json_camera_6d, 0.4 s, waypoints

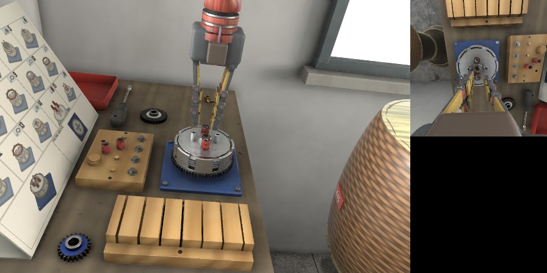R 2 -43 650, -12 83 55, -99 -10 -8, 25. Base. Camera 1256, 12 -83 -55
{"arm": {"position": [0.002, -0.043, 0.650], "rotation": [0.013, 0.552, -0.833, -0.992, -0.096, -0.079], "gripper": 0.025}, "base": [0.000, 0.000, 0.000]}

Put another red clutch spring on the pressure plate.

{"arm": {"position": [-0.118, -0.047, 0.637], "rotation": [-0.018, 0.552, -0.834, -0.993, -0.106, -0.048], "gripper": 0.028}, "base": [0.000, 0.000, 0.000]}
